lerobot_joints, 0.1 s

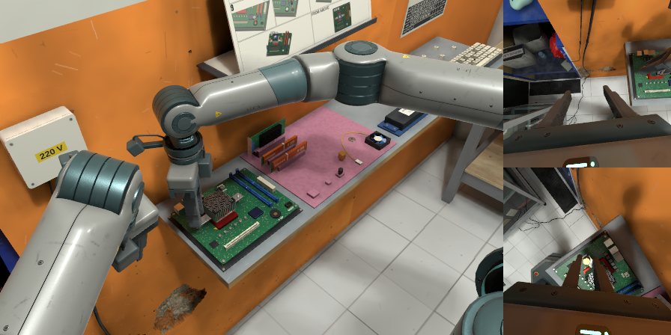R joints 89 -13 -90 59 -91 90 27, 619 203 908, 0 0 -100, 71 -71 0, 25. L joints 90 75 -78 127 -100 87 56, 539 412 1009, 37 2 -93, 8 -100 1, 79. Torso joints 666. Base. Camera 122 486 1533, 56 -50 -66, -68 -73 -2
{"right_j1.pos": 88.7, "right_j2.pos": -13.3, "right_j3.pos": -89.9, "right_j4.pos": 58.6, "right_j5.pos": -91.4, "right_j6.pos": 89.7, "right_j7.pos": 27.0, "right_grip.pos": 20, "left_j1.pos": 90.1, "left_j2.pos": 75.2, "left_j3.pos": -77.6, "left_j4.pos": 126.8, "left_j5.pos": -100.5, "left_j6.pos": 87.3, "left_j7.pos": 55.8, "left_grip.pos": 62, "t1.pos": 666.4, "forward.pos": 0.0, "left.pos": 0.0, "turn_left.pos": 0.0}

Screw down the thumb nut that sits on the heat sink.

{"right_j1.pos": 88.9, "right_j2.pos": -13.3, "right_j3.pos": -90.3, "right_j4.pos": 58.8, "right_j5.pos": -91.2, "right_j6.pos": 89.5, "right_j7.pos": -4.9, "right_grip.pos": 20, "left_j1.pos": 90.1, "left_j2.pos": 75.2, "left_j3.pos": -77.6, "left_j4.pos": 126.8, "left_j5.pos": -100.5, "left_j6.pos": 87.3, "left_j7.pos": 55.8, "left_grip.pos": 62, "t1.pos": 666.4, "forward.pos": 0.0, "left.pos": 0.0, "turn_left.pos": 0.0}
